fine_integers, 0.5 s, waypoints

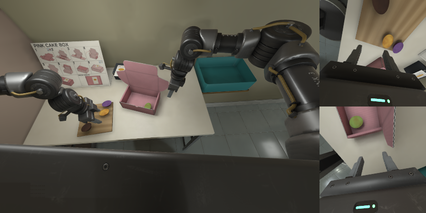R 515 -38 172, 3 17 -98, 98 -21 0, 55. L 366 355 116, 15 -10 -98, 92 37 10, 61. Base. Head 3 60. Camera 117 4 686, 50 2 -87, 5 -100 0
51534,-3766,17191,-23480,-19030,-1997,5476,36605,35542,11594,16654,24532,45,6146,0,0,0,504,10492

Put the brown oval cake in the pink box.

51536,-3819,17191,-23484,-19031,-1999,5476,32250,45055,10298,9428,28161,-900,6145,2,0,1,500,10487
